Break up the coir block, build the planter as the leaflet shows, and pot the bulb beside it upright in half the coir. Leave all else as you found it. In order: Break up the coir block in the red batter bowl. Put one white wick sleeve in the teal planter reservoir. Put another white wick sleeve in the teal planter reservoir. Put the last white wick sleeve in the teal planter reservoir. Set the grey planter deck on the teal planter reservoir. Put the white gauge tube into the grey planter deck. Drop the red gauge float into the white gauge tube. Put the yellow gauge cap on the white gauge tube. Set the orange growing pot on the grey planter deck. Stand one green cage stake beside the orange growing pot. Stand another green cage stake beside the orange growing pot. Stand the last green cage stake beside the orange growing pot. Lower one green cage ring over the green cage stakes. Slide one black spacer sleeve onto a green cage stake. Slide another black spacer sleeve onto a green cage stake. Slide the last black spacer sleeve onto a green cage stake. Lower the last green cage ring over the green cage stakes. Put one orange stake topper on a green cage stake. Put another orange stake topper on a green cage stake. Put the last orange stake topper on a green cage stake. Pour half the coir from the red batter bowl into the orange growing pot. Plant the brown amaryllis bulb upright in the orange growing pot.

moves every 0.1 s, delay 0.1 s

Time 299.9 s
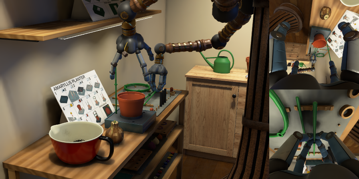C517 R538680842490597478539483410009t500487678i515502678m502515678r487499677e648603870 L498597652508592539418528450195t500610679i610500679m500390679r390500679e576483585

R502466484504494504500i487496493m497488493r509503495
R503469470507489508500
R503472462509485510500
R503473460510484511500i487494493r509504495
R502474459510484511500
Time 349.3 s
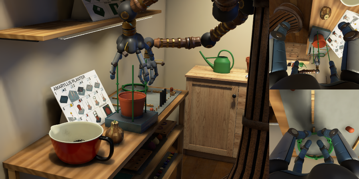C517 R525676869500600501408501460034t500473679i527500679m500527679r473500679e629600866 L498597652508592539418528450195t500610679i610500679m500390679r390500679e576483585

hold
R503507500502498507500t500501500i498500500m500499500r501500500
R506513500504495514500t500503499i495500498m500495498r504500498
R508515500505494517500t500501500i499500500m500499500r501500500e542524496
R506514500506494517500e540522494
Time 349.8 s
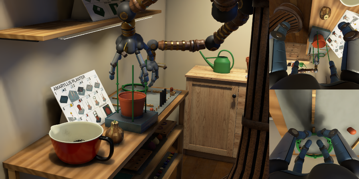C517 R525680870487599504411490455030t500475678i524500678m500525678r475500678e637605865 L498598652508592539418528450195t500610679i610500679m500390679r390500679e576483585

R503513499504496513500
R500512500502498507500
R499510500501499503500
R499508501
R500504501
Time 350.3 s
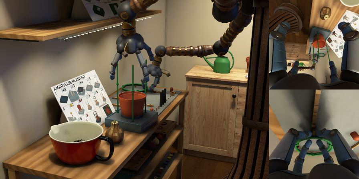C517 R524687869470595509416478450031t500475678i525500679m500525679r475500679e650613862 L498598652508592539418528450195t500610679i610500679m500390679r390500679e576483585

hold
hold
Rt500504500i495500500m500495500r504500500
hold
Rt500504500i495500500m500495500r505500500
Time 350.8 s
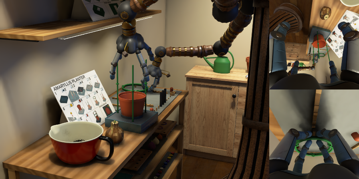C517 R524687870470595509416478450028t500477679i524500679m500524679r476500679e650613862 L498597652508592539418528450195t500610679i610500679m500390679r390500679e576483585

Rt500504500i494500500m500494500r505500500
Rt500504500i495500500m500494500r505500500
Rt500504500i494500500m500494499r505500500
Rt500499500i499500499m501493499r500500499
Rm501492499
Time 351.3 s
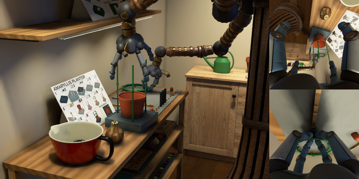C517 R524687870470595509416478450018t500481679i518500680m499519680r481501680e650613862 L498598652508592539418528450195t500610679i610500679m500390679r390500679e576483585

hold
Rt500501500i498501499m501496498r500499500
Rt500512494i483501491m501482489r516499492
Rt500522487i468501479m501468476r530500481
Rt500524484i465502475m502464472r533500476
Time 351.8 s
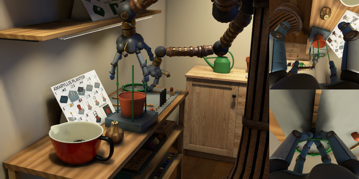C517 R524687869470595509416478450007t500484677i514499677m498511678r486500676e650613862 L498598652508592539418528450195t500610679i610500679m500390679r390500679e576483585

Rt500522485i465501473m502464471r532500476
Rt500517489i471501480m503471478r525500482
Rt500515490i474501482m503474481r523500485
Rt500517489i472501480m503472479r525500483
Rt500519487i468501476m503468475r528500479
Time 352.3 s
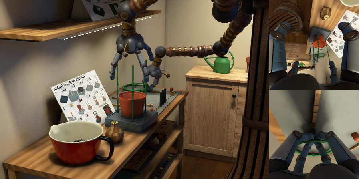C517 R524687869470595509416478450004t500486676i514499677m497510677r487500676e650613862 L498598652508592539418528450195t500610679i610500679m500390679r390500679e576483585

Rt500522485i465501473m503465471r531500476
Rt500523484i463501471m503463469r533500474
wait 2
Rt500520486i467500475m503468474r529499478
Rt500508494i484500488m503486488r513499490
Rt500493501i505500499m502508499r494499501
R501499501t500488503i513501502m502516502r486500504
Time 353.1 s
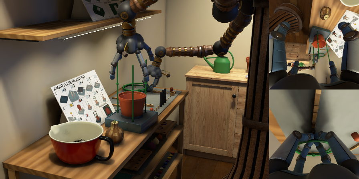C517 R524687869470595509416478450005t500486676i514499677m498510677r487500675e650613862 L498598652508592539418528450195t500610679i610500679m500390679r390500679e576483585

Rt500486504i514501503m502516503r487500504
Rm501512503
Rt500498501i503500501m501505501
Rt500501500r499500500
hold
hold
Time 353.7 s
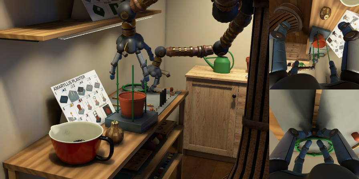C517 R524687870470595509416478450034t500473679i527500679m500527679r474500679e650613862 L498598652508592539418528450195t500610679i610500679m500390679r390500679e576483585

R502496500
R505489499
R504483500500500499500t500495500i505500500m500505500r494500500
R500482500499500497500t500489500i511500500m500510500r489500500
R491482502498501493500t500485500i516500500m500515500r484500500
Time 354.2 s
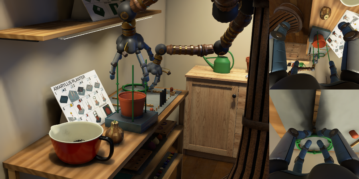C517 R525683870471595509416479450035t500473679i527500679m500527679r473500679e651612863 L498598652508592539418528450195t500610679i610500679m500390679r390500679e576483585

R481483506496502489500t500483500i518500500m500518500r482500500
R472486508496502487500t500483500i519500500m500519500r481500500
R467491509497502488500t500482500i519500500m500519500r481500500
R467495509497502490500t500482500i519500500m500519500r481500500e438467492
R469497509497502492500t500482500i518500500m500519500r481500500e441469486
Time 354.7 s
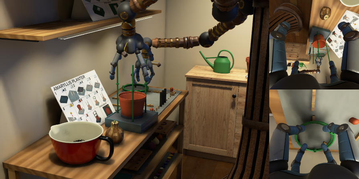C517 R512676873492600503412494454091t500444679i555500679m500555679r445500679e626599865 L498598652508592539418528450195t500610679i610500679m500390679r390500679e576483586

R474497508498501494500t500483500i518500500m500519500r481500500e448473482
R486498504t500483500i519500500m500519500r481500500
R497499502501500500500t500482500i519500500m500519500r481500500
R503500501t500482500i519500500m500518500r482500500
Rt500482500i518500500m500518500r482500500
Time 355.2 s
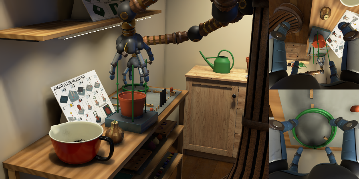C517 R503675875500600500411500455148t500416680i583500679m500584679r416500679e605588860 L498598652508592539418528450195t500610679i610500679m500390679r390500679e577483585

Rt500482499i518500499m500518499r482500499
Rt500484499i518500499m500518499r482500499
Rt500490500r488500500
Rt500495500i506500500m500506500
hold
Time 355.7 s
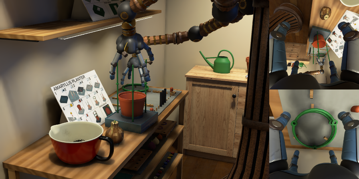C517 R503675875500600501411500455195t500392679i609500679m500609678r391500678e606588860 L498598652508592539418528450195t500610679i610500679m500390679r390500679e576483585

hold
hold
hold
hold
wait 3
R501510500
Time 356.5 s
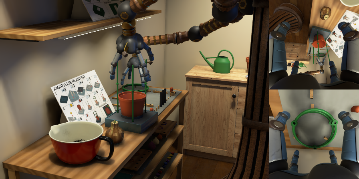C517 R503676875500600501411500455195t500390679i610500679m500610679r390500679e606588860 L498598652508592539418528450195t500610679i610500679m500390679r390500679e576483585

R500520500499499500500
R500521499
R500516500500499500500
R501512500
R502508500t500503500i497500500m500497500r503500500
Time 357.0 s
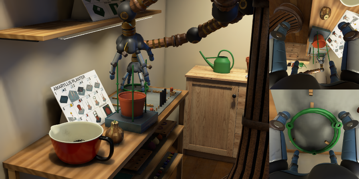C517 R502684875500600500411500454195t500390679i610500679m500610679r390500679e603590856 L498598652508592539418528450195t500610679i610500679m500390679r390500679e576483585

R502504500t500505500i495500500m500495500r505500500
R501500499t500505500m500495500r502500500
Rt500504500i496500500m500495500r499500500
Rt500500501i498500501m500498501r502500501
Rt500504502i492500503m500491503r510500503
R502499500t500509503i485500504m500485504r517500504
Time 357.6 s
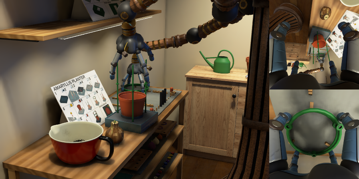C517 R502687875500600500411500454191t500394679i605500679m500605679r393500679e602591855 L498598652508592539418528450195t500610679i610500679m500390679r390500679e576483585

Rt500511503i483500504m500483504r517500504
R502499500
R502494500m501484504
R502488500
R502480501
R502476500
